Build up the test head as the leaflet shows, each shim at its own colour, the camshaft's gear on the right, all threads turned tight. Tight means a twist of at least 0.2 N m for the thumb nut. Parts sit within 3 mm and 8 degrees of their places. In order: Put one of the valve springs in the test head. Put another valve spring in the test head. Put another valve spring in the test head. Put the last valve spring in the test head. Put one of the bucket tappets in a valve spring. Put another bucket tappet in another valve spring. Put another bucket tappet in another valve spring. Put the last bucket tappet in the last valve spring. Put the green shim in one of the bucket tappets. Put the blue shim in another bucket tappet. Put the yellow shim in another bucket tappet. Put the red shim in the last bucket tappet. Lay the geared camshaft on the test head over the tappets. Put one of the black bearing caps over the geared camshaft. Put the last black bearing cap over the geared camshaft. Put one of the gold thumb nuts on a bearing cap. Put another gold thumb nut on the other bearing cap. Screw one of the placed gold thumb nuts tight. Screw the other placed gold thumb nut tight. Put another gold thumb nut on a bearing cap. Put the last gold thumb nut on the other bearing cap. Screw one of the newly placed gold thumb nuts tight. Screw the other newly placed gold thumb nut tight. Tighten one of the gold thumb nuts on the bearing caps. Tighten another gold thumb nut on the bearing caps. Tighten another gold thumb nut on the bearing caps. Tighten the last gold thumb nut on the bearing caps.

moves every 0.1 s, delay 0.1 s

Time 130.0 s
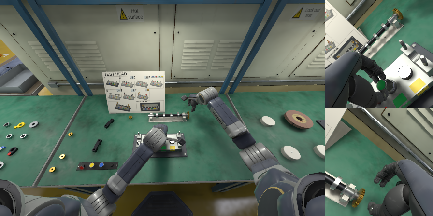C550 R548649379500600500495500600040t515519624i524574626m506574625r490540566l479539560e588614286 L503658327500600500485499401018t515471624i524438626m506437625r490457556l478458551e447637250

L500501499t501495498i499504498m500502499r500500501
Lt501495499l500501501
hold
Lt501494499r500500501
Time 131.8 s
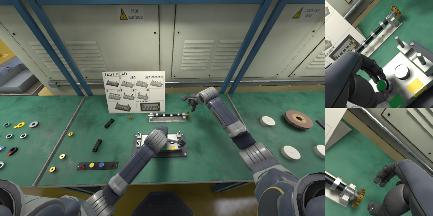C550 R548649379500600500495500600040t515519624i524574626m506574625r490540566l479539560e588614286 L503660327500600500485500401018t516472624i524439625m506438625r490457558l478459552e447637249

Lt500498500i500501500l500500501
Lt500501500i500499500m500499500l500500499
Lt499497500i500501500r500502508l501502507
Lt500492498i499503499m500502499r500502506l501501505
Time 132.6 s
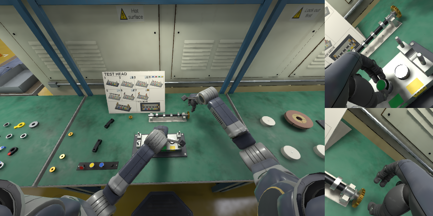C550 R548649379500600500495500600040t515519624i524574626m506574625r490540566l479539560e588614286 L503660327500600500485500401018t515471624i524438625m506437625r490459561l479460556e447637249

Lt501495499i500503499
Lt500498500i500501500m500501500r500500501l500499500
Lt500501500i500499500m500499500l500500501
Lt500502500i500497500m500497500
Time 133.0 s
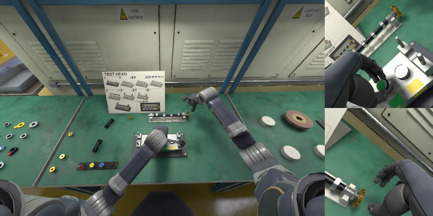C550 R548649379500600500495500600040t515519624i524574626m506574625r490540566l479539560e588614286 L503660327500600500485500401020t515472625i524437626m506437625r490459561l478460555e447637249

L500498499t500499500i499500500m500499500
L499489499t500501500i500499500m500499500
L497478498t500506500i500493500m500494500r500500501l501500501
L491470498501502500500i500491500m500493501r500500502l500500502
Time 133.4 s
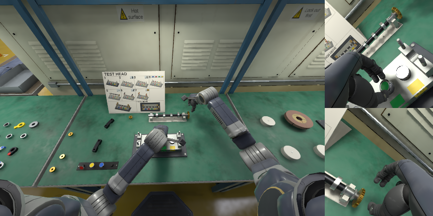C550 R548649379500600500495500600040t515519624i524574626m506574625r490540566l479539560e588614286 L503657327500600500485500401022t515473624i524436626m506435625r490459562l478460555e447637250

L484468497500504500500l501501502
L472472495500504500500r500500502l500501502
L462478492500504500500m500499500r500500502l500500502
L454486489500505500500r500500502
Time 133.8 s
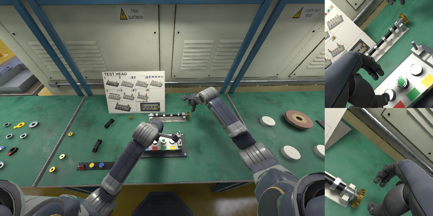C550 R548649379500600500495500600040t515519624i524574626m506574625r490540566l479539560e588614285 L494645325500600500481500402035t515478624i524428626m506429625r490460564l479461558e447637250

L450493488500505500500
L449500487500505500500
L449504485500505500500
L450507483500505501500
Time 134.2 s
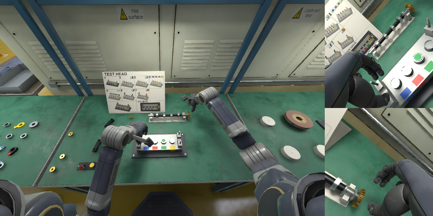C550 R548649379500600500495500600040t515519624i524574626m506574625r490540566l479539560e588614286 L473643320501600500473500404036t515479624i524427626m507428625r490460566l478461559e448637237

L451510482500505501500
L452513481500505501500
L453514481500505500500
L454515480499505500500
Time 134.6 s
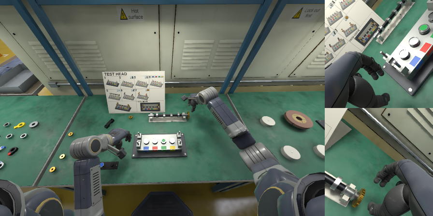C550 R548649379500600500495500600040t515519624i524574626m506574625r490540566l479539560e588614286 L449648312501600501466501406036t515479624i524427626m507428625r490460566l478461559e456636224

L454517479500505501500e514499503
L455519478500506501500e512500507
L457521477500506500500
L460522477500505500500
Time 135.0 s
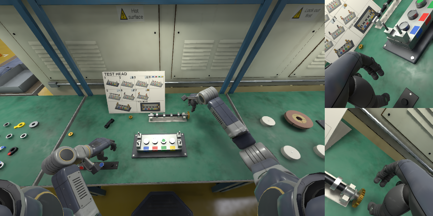C550 R548649379500600500495500600040t515519624i524574626m506574625r490540566l479539560e588614286 L430657302501600501458501409036t515479624i524427626m507428625r490460566l478461559e461635227

L464523479500504501500
L474522484499504501500
L484518490
L493510495
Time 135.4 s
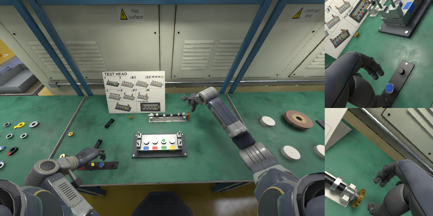C550 R548649379500600500495500600040t515519624i524574626m506574625r490540566l479539560e588614286 L418666295501600500454500411036t515479624i524427626m507428625r490460566l478461559e461636230

L498503498500501501500
hold
L500500499500500500500
L500501500
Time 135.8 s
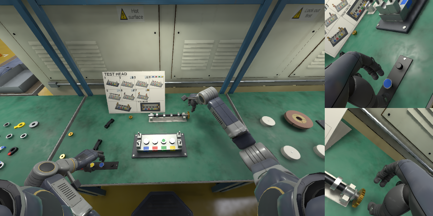C550 R548649379500600500495500600040t515519624i524574626m506574625r490540566l479539560e588614286 L418667295500600500453500412036t515479624i524427626m507428625r490460566l478461559e460636230

L502505502
L504510503
L503512502
L502512501
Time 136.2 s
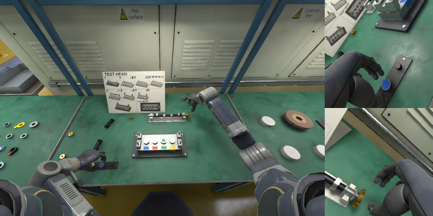C550 R548649379500600500495500600040t515519624i524574626m506574625r490540566l479539560e588614286 L419671296500600500453500412036t515479624i524427626m507428625r490460566l478461559e461636229

L501511500
L501508500
L500504499
L500501499
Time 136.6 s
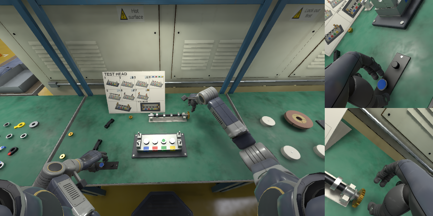C550 R548649379500600500495500600040t515519624i524574626m506574625r490540566l479539560e588614286 L419674296500600500453500412036t515479624i524427626m507428625r490460566l478461559e462636228

hold
Lt500496500i500505500m500504500
Lt500492500i500509500m500508500
Lt500495499i500503499m500502499
Lt500498500i500503500m500503500
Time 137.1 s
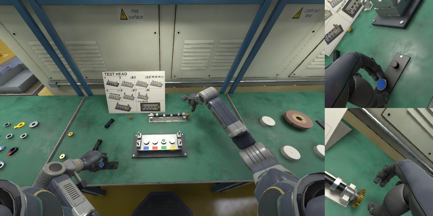C550 R548649379500600500495500600040t515519624i524574626m506574625r490540566l479539560e588614286 L419674296500600500453500412025t515474624i524434626m507433625r490460566l478461559e462636228

Lt500497500i500505500m500505500
Li500504500m500504500
Lt500496500i500504500m500504500
Lt500497499i500502499m500501499
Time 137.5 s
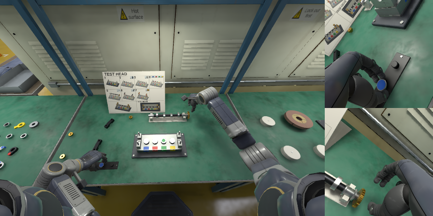C550 R548649379500600500495500600040t515519624i524574626m506574625r490540566l479539560e588614286 L419674296500600500453500412020t515472625i524437626m507437625r490460566l478461559e462636228

Lt501493498i499504499m500503499r500500498l501500498
Lt501492498r500500497
Lt501491498i499505499m500504499l501499497
Lr500500497
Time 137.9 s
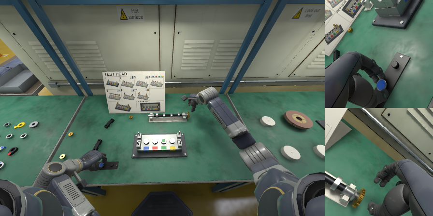C550 R548649379500600500495500600040t515519624i524574626m506574625r490540566l479539560e588614286 L419674296500600500453500412019t515471624i523437626m507437625r490460563l479461557e462636228

Lr500500497l500500498
Lr500500497l500500498
hold
Lr500499497l500499498
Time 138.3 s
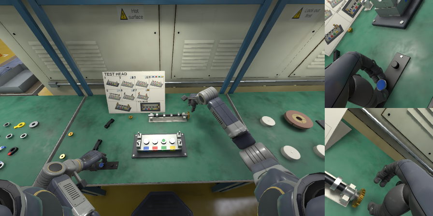C550 R548649379500600500495500600040t515519624i524574626m506574625r490540566l479539560e588614286 L419674296500600500453500412018t515471624i524437626m507437625r490460560l479460554e462636228

hold
hold
Lr499499498l500499498
L500499499
L500496499
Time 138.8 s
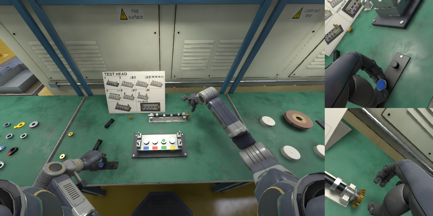C550 R548649379500600500495500600040t515519624i524574626m506574625r490540566l479539560e588614286 L419674296500600500453500412018t515471624i524437626m507437625r490458557l478458552e462636228

L501487500500502500500
L504477501500505500500
L513468506500511500500
L523463511500516500500
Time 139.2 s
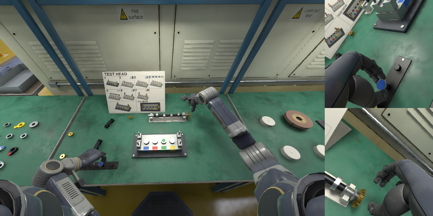C550 R548649379500600500495500600040t515519624i524574626m506574625r490540566l479539560e588614286 L421667297500600500448500414018t515471624i524437626m507437625r490458556l478458551e459636231

L532463515500518500500
L538466518500518499500
L541471520500519499500
L543474520500519500500
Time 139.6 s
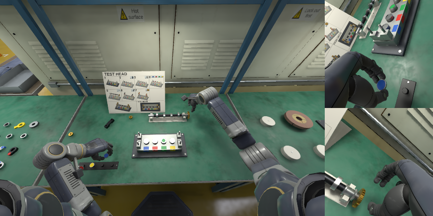C550 R548649379500600500495500600040t515519624i524574626m506574625r490540566l479539560e588614286 L435652305500600500427500431018t515471624i524437626m507437625r490458556l478458551e451637237

L545478521500519500500
L546482522500519499500
L547488523500519499500
L548494523501519499500
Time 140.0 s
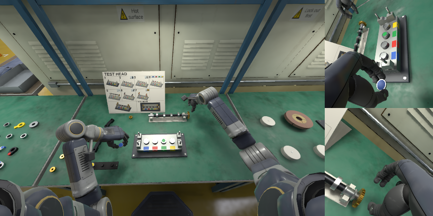C550 R548649379500600500495500600040t515519624i524574626m506574625r490540566l479539560e588614286 L452644313500600500412499452018t515471624i524437626m507437625r490458556l478458551e446637246

L545503521501517499500
L539511518501516499500
L530522514501515499500
L521529510500514499500
